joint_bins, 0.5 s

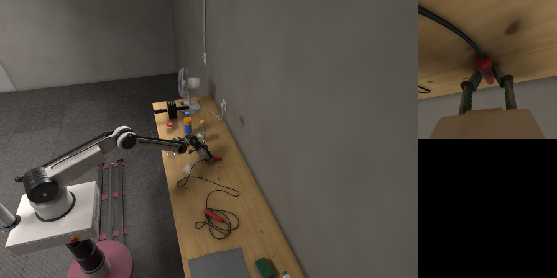R joints 67 83 127 -24 61 -138, 339 -950 876, -14 -59 -80, 97 -22 0, 26. Torso joints 492. Base. Camera -886 -572 2241, 71 -20 -67, -26 -96 1

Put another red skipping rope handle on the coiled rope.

129 120 123 132 131 125 0 128 128 128 128
